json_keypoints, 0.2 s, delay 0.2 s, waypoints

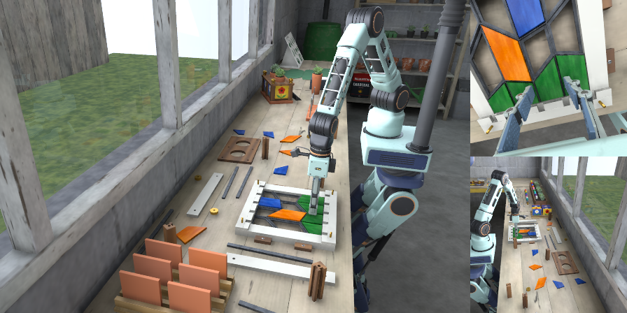R 260 392 44, 0 0 -100, 0 -100 0, 65. Base. Camera 257 1455 708, 23 -87 -43, -97 -26 1
{"arm": {"points": [259.9, 391.5, 163.9, 260.0, 434.0, 44.0, 259.9, 349.1, 43.9]}, "base": [0.0, 0.0, 0.000]}

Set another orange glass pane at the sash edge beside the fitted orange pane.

{"arm": {"points": [259.9, 391.5, 178.7, 259.9, 434.0, 58.7, 259.9, 349.2, 58.6]}, "base": [-0.3, 0.2, 0.000]}
